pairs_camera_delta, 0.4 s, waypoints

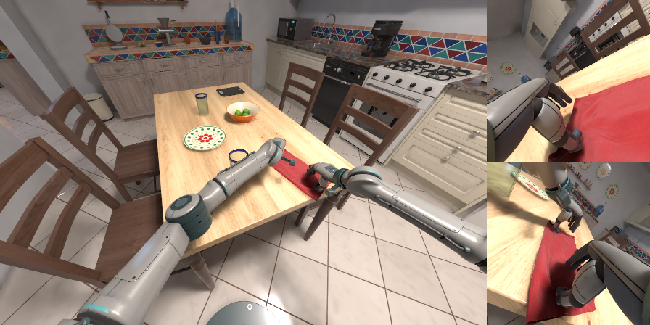R 284 77 675, -9 54 84, -29 -82 50, 47, tips 15 18 121, 21 80 123, 4 80 123, -13 80 119, -28 82 106. L 176 -45 795, 17 39 91, -36 88 -31, 55, tips 13 -10 119, 21 -80 123, 4 -80 123, -13 -80 119, -28 -81 106. Camera 540, 0 -73 -69

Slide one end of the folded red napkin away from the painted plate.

R: position x=-24 y=+19 z=-9 rotation rx=-0.4 ry=+2.4 rz=+2.5 grip=+6 thumb thumb_x=+4 thumb_y=-5 thumb_z=-1 index index_x=+0 index_y=+0 index_z=+0 middle middle_x=+0 middle_y=+0 middle_z=+0 ring ring_x=+0 ring_y=+0 ring_z=+0 little little_x=+0 little_y=+0 little_z=+0 | L: position x=+21 y=-1 z=+8 rotation rx=+0.3 ry=+2.5 rz=+2.2 grip=+4 thumb thumb_x=+2 thumb_y=+4 thumb_z=+1 index index_x=+0 index_y=+0 index_z=+0 middle middle_x=+0 middle_y=+0 middle_z=+0 ring ring_x=+0 ring_y=-1 ring_z=+0 little little_x=+0 little_y=+0 little_z=+0
